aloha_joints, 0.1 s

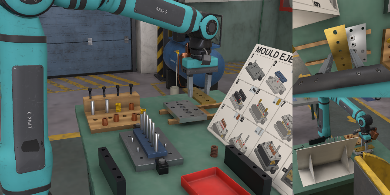R joints -18 0 107 0 72 -73, 619 182 86, 0 0 -100, -100 -2 0, 52. Camera 171 -744 431, 26 91 -34, 96 -27 -1
[-0.317, 0.003, 1.873, -0.004, 1.262, -1.268, 0.47]

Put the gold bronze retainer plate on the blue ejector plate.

[-0.310, -0.100, 1.956, -0.003, 1.286, -1.275, 0.38]
